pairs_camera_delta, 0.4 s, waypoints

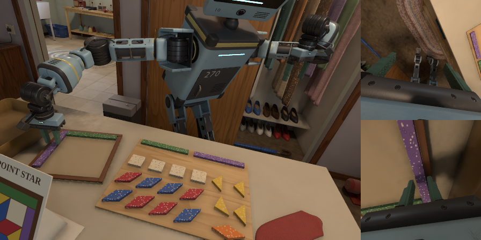R -503 80 795, -11 80 58, -99 -10 -5, 29. L 495 -189 882, -11 84 52, -85 19 -49, 110. Base. Camera 1362, 11 -84 -53

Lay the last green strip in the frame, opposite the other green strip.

R: position x=+140 y=-12 z=+6 rotation rx=+1.9 ry=-19.2 rz=-12.3 grip=+8 | L: position x=+0 y=+0 z=+0 | base forward=+0 left=+0 turn_left=+0.0
